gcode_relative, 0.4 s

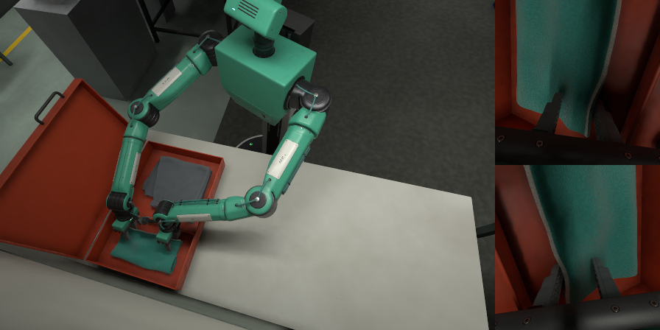R 852 -112 838, 37 16 -91, 83 38 41, 42. L 770 61 838, 37 16 -92, -84 -37 -40, 42. Base. Camera 682 464 1944, -33 -31 -89, -63 78 -4

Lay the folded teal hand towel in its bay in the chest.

T1 G91 G1 X-20.5 Y0.6 Z22.9 A-0.3 B0.8 C-0.1 S41.6
T2 G91 G1 X-19.7 Y2.9 Z23.0 A-0.1 B0.4 C-0.1 S41.6
